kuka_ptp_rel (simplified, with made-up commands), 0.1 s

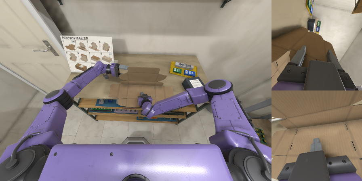R joints 82 28 54 117 -155 -89 149, 488 -48 871, 85 15 -50, 12 -99 -9, 0. L joints 65 29 103 53 7 -90 14, 589 54 1008, -16 -99 -7, -2 -7 100, 73. Torso joints 797. Base. Head 0 57. Camera 117 0 1500, 54 0 -84, 0 -100 0

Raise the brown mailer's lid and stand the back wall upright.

R: PTP_REL {A1 -0.01, A2 -0.03, A3 0.02, A4 0.01, A5 0.04, A6 -0.06, A7 0.00}
R: GRIP(0.5)
L: PTP_REL {A1 0.79, A2 -1.01, A3 -1.12, A4 -1.44, A5 -2.55, A6 -0.66, A7 0.59}
L: GRIP(48.9)
